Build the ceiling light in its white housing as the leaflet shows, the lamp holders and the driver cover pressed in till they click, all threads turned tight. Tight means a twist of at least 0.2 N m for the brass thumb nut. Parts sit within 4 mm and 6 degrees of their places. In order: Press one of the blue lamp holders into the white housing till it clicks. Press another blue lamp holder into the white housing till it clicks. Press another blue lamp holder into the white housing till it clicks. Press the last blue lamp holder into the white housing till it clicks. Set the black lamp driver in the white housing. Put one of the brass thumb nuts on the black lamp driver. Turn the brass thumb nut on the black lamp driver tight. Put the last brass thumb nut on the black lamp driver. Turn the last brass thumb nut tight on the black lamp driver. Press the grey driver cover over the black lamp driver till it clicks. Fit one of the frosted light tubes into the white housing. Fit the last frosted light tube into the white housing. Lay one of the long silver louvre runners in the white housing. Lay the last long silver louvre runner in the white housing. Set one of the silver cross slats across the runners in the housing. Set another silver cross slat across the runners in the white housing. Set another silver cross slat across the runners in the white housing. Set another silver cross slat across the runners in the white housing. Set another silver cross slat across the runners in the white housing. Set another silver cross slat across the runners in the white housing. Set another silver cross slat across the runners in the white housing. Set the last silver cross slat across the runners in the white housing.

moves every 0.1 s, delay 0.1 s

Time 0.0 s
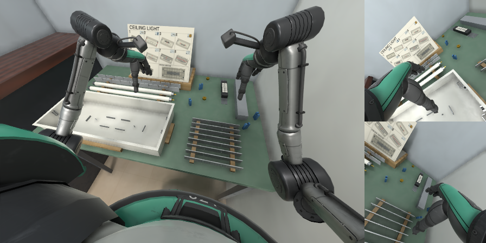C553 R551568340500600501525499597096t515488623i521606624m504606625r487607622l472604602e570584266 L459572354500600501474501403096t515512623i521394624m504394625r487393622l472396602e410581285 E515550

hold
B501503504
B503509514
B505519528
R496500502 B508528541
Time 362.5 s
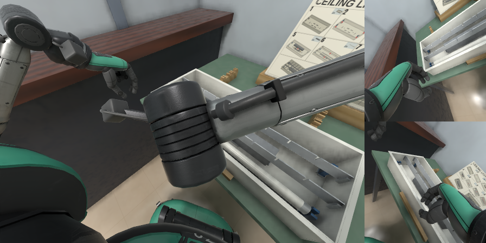C552 R505567293503599510530489595018t515530624i524563625m506563626r490541566l478539560e578501270 L452561330500600500439500421018t515470624i524437625m506436625r490460566l479460559e383562263 E518542

B494500538
B496500526
B497500513
hold
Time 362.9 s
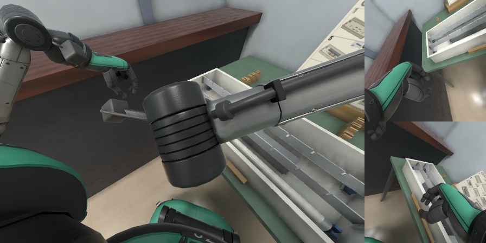C552 R505567293503599510530490595018t515530624i524563625m506563626r490541566l478539560e579501269 L452561330500600500439500421018t515470624i524437625m506436625r490460566l479460559e384562265 E518542

hold
hold
hold
hold
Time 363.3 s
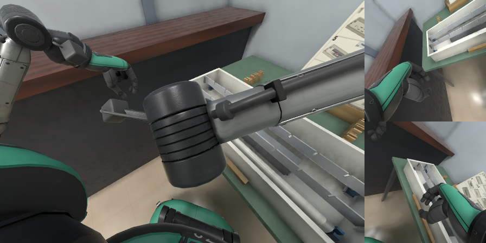C552 R505567293503599510530490595018t515530624i524563625m506563626r490541566l478539560e579501269 L452561330500600500439500421018t515470624i524437625m506436625r490460566l479460559e384562266 E518542

R500499499 L500499499
R500495499e502504502 L500494499e501496500
R500488499e503505502 L500488499e501490499
R500481500501500500500e503500501 L500481499501500500500e500482498
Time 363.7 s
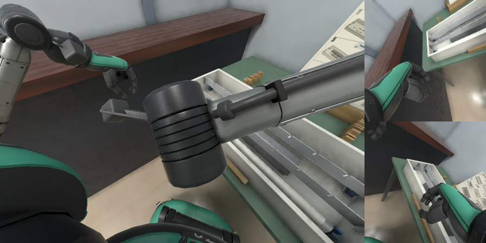C551 R505567294503599510530490595018t515530624i524563625m506563626r490541566l478539560e580505270 L452561331500600500439500421018t515470624i524437625m506436625r490460566l479460559e385562267 E518542

R500477499e503497499 L500477499e499477498
R499473499e503495498 L500472499e499472500
R500474499e502492497 L500473500e499472499
R500476500e501489496 L501475500e499473498
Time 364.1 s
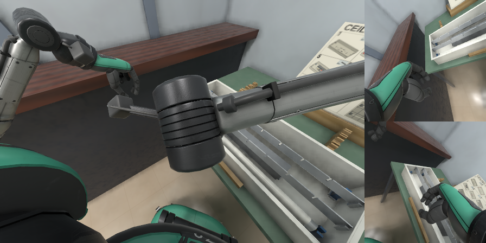C549 R507567298503599511530489595018t515530624i524563625m506563626r490541566l478539560e583513273 L453561335500600501439501421018t515470624i524437625m506436625r490460566l479460559e386562271 E518542

R500478500e501487495 L501478500e499474497
R500478500e501487496 L500478500e499475496
R500477500e501488496 L500477500e499474497
R500477500e501488496 L500477500e499474497
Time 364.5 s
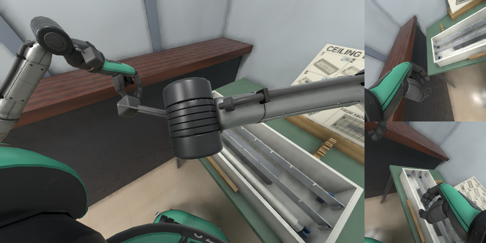C547 R508568302503599511530489595018t515530624i524563625m506563626r490541566l478539560e584519275 L455562339500600501439501421018t515470624i524437625m506436625r490460566l479460559e387562274 E518542

R500478500e500488496 L500477500e499474498
R500479500e500490497 L501480500e499476498
R500480500e500491497 L501479500e499476498
R500480500e500491497 L500480501e500477498
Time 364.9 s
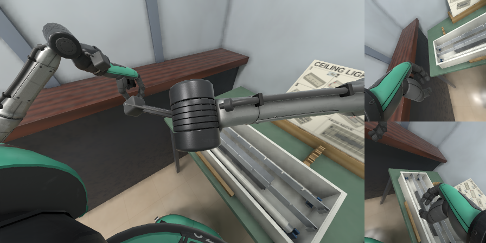C545 R509569305503599511530489595018t515530624i524563625m506563626r490541566l478539560e586525277 L456564342500600501439500421018t515470624i524437625m506436625r490460566l479460559e387561277 E518542

R500480500e500493497 L500479501e500476498
R500480500e500496497 L501481500e500477498
R500483500499500500500e500498498 L501483500e500479497
R500490500e499505498 L500490500499501500500e500485497
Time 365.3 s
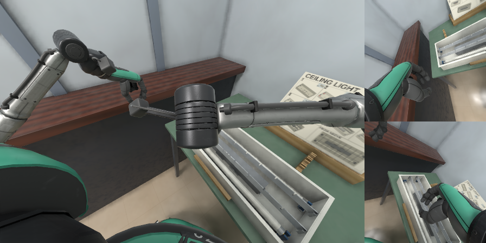C544 R510572308503599510530489595018t515530624i524563625m506563626r490541566l478539560e586533278 L457566345500600501439501421018t515470624i524437625m506436625r490460566l479460559e388562278 E518542

Re498512500 L500496500
L500500500500500500500
hold
hold
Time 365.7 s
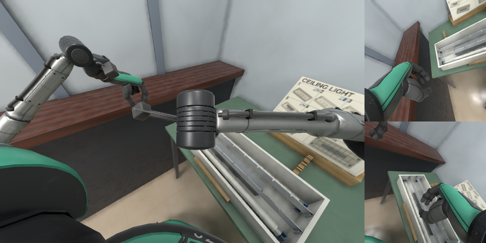C543 R510573308503599510530490595018t515530624i524563625m506563626r490541566l478539560e586538278 L457567346500600500438500421018t515470624i524437625m506436625r490460566l479460559e388563278 E518542

hold
E498500
E482505
E452513
E418522
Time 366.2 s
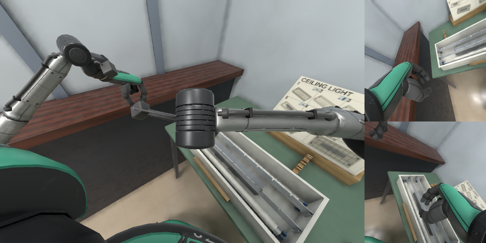C544 R507573309503599510527490596018t515530624i524563625m506563626r490541566l478539560e584538281 L453567344500600500441500419018t515470624i524437625m506436625r490460566l479460559e387562275 E516542

E391530
E380533
E388530
E415523
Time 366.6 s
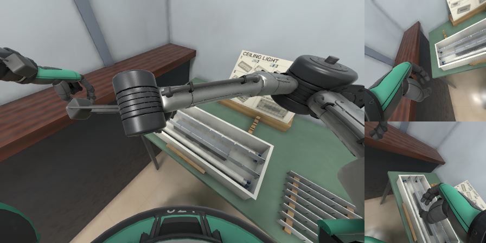C551 R473570305498599510484490598018t515530624i524563625m506563626r490541566l478539560e554535313 L409564315500600500480500402018t515470624i524437625m506436625r490460566l479460559e377560224 E491549

E450513
hold
hold
hold
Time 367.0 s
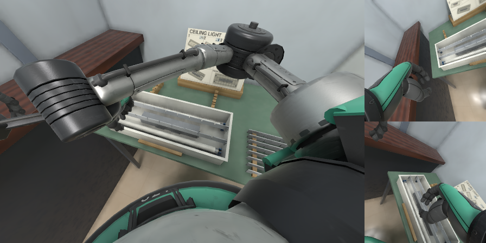C554 R456569298496599509462490592018t515530624i524563625m506563626r490541566l478539560e533534324 L391563292500600500503500400018t515470624i524437625m506436625r490460566l479460559e382559197 E478553

hold
hold
hold
R505501506t500499501m500499500e509496502
R511503513499501500500t500505499i499496499m500496498r500500499l501500499e521496505
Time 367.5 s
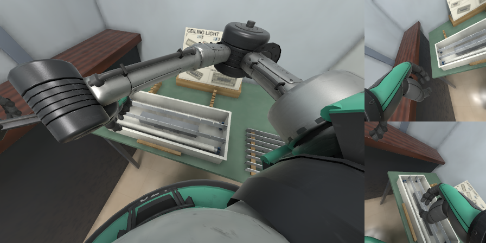C554 R457569298496599510462490592018t515530624i524563625m506563626r490541566l478539560e534533324 L391563292500600500504500400018t515470624i524437625m506436625r490460566l479460559e382559196 E478553

R521506524498502500500t500501500i500498500m500499500l501500500e534500505
R530509532498503500500t500506499i500497499m500497499e547505505
R536511537498504500500t501512496i499495498m500495498r500500497l500501498e554506502
R538512538498505500500t500499500i500501500m500501500r500500501l500501500e556506498
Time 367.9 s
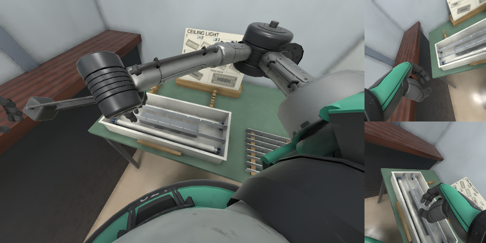C554 R467573311496600507466492594007t515537623i523559624m506559624r490541565l479539559e552535326 L391563292500600500504500400018t515470624i524437625m506436625r490460566l479460559e382559196 E478553

R539512537498506499500r500500501l500500501e556505494
R541512535498506498500t499492503
R543513533499507498500
R544514531499507499500
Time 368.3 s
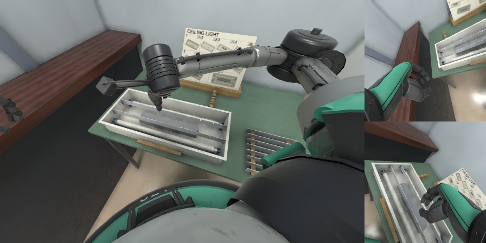C554 R484578326499600505474495596015t515532624i523562625m506561625r490541566l479539560e574537322 L391563292500600500504500400018t515470624i524437625m506436625r490460566l479460559e382559196 E478553

R545514529499507499500
R546514527499507499500
R547515524499507499500e543497473
R548515522499506499500e540495470
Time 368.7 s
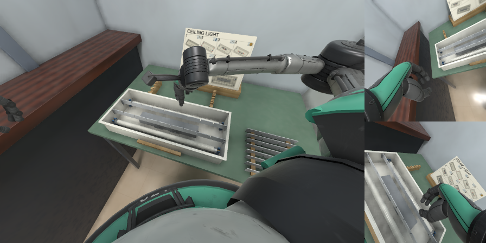C554 R504585337500600503484497599015t515531625i524562625m506561625r490541566l479539560e594538312 L391563292500600500504500400018t515470624i524437625m506436625r490460566l479460559e382559196 E478553

R549515520500506500500
R551516517500507500500
R552517514500507500500
R551517512500507500500
